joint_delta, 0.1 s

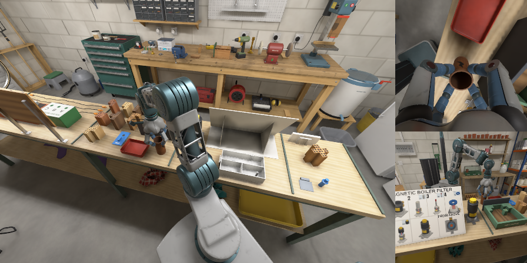R joints 10 -13 13 111 0 56 73, 576 -8 106, 0 0 -100, 35 -94 0, 49, tips 0 -33 157, 33 0 157, 0 35 157, -35 0 157. Torso joints 588. Base. Camera 7 117 712, 59 -40 -71, -56 -83 0

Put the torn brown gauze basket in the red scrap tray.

R500500497497500505500484t500509497i487500495m500485495r517500494 B500500500
